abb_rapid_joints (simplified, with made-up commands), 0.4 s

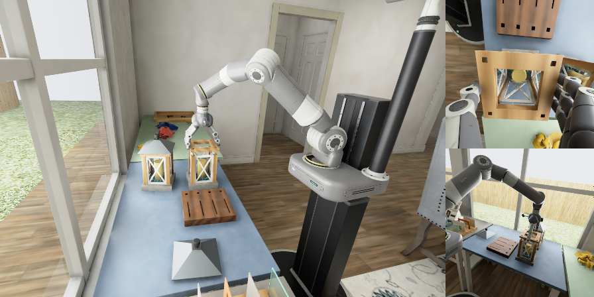R joints 13 45 -53 89 16 77 -91, 468 -446 246, -1 0 -100, 100 -8 -1, 146, tips 0 -90 176, 30 79 178, 0 79 179, -30 79 178. Torso joints 796. Base. Camera 771 648 665, -34 -87 -36, -94 34 6
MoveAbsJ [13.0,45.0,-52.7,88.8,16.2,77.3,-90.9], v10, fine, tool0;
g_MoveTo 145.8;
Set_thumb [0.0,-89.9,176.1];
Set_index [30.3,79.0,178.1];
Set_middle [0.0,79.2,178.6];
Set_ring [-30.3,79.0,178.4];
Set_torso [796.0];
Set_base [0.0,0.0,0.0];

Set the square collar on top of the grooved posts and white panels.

MoveAbsJ [13.2,45.7,-52.0,89.2,17.3,76.0,-90.7], v30, fine, tool0;
g_MoveTo 130.9;
Set_thumb [0.0,-75.4,180.6];
Set_index [30.3,69.4,180.0];
Set_middle [0.0,72.4,180.3];
Set_ring [-30.3,70.0,180.3];
Set_base [-0.1,0.0,0.0];
